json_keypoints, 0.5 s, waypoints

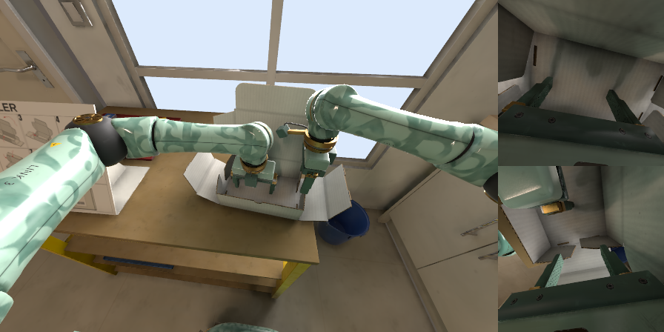R 512 -112 887, 0 1 -100, 100 -10 0, 70. L 520 30 816, 13 -1 -99, -11 -99 0, 101. Base. Camera 195 9 1252, 69 8 -72, 11 -99 0
{"right": {"points": [512.8, -112.5, 1007.2, 467.4, -107.3, 887.3, 557.3, -116.3, 887.0]}, "left": {"points": [503.8, 31.5, 934.7, 513.1, -30.5, 815.8, 526.7, 90.0, 815.8]}, "base": [0.0, 0.0, 0.000]}

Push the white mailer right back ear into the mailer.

{"right": {"points": [515.9, -109.8, 992.5, 467.9, -104.5, 873.4, 559.5, -114.0, 871.7]}, "left": {"points": [507.1, 33.7, 948.4, 516.2, -20.0, 829.4, 527.9, 83.6, 829.2]}, "base": [0.1, 0.0, 0.000]}
